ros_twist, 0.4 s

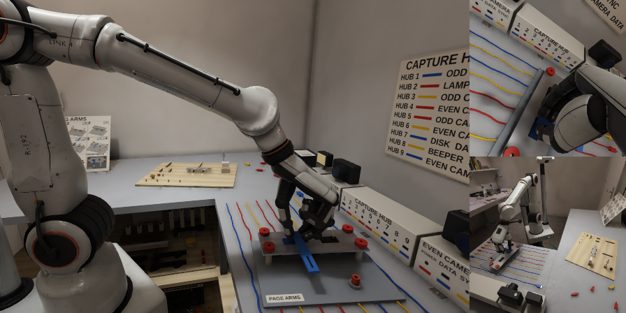R 420 -300 71, -9 7 -99, 69 -72 -11, 12, tips 21 49 176, 33 82 178, 9 83 177, -14 61 81, -31 59 73. Base. Camera -17 -500 380, 71 65 -27, 67 -74 0

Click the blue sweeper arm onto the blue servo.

twist: {linear: {x: 0.002, y: -0.001, z: -0.003}, angular: {x: 0.01, y: 0.02, z: 0.00}}
gripper: {position: 0.001}
thumb: {thumb_x: 0.002, thumb_y: 0.003, thumb_z: -0.003}
index: {index_x: -0.001, index_y: 0.000, index_z: -0.002}
middle: {middle_x: 0.000, middle_y: 0.000, middle_z: 0.000}
ring: {ring_x: 0.000, ring_y: 0.000, ring_z: -0.004}
little: {little_x: -0.001, little_y: 0.001, little_z: -0.003}
cmd_vel: {linear: {x: 0.000, y: 0.000}, angular: {z: 0.000}}
